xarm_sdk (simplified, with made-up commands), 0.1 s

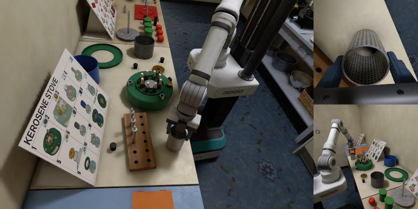R 418 458 84, 0 0 -100, -84 54 0, 67. Base. Camera 683 846 722, -25 -63 -73, -96 23 13
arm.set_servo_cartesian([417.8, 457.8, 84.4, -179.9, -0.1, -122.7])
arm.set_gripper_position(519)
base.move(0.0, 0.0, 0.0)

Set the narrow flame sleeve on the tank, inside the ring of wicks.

arm.set_servo_cartesian([417.9, 457.8, 89.2, -179.9, 0.0, -122.7])
arm.set_gripper_position(443)
